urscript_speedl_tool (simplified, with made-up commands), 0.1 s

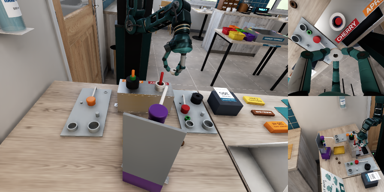R 171 312 599, 1 100 0, -25 0 97, 34, tips 0 -26 152, 22 12 152, -21 12 152. Base. Camera 505, 6 62 78, 100 -10 0

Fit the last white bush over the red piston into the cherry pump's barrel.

speedl(in_tool([0.146, -0.093, -0.134, 0.00, -0.01, 0.55]), a=5)
rq_move(222)
set_thumb([0.000, 0.000, 0.000])
set_index([0.000, 0.000, 0.000])
set_middle([0.000, 0.000, 0.000])
set_base([0.000, 0.000, 0.00])
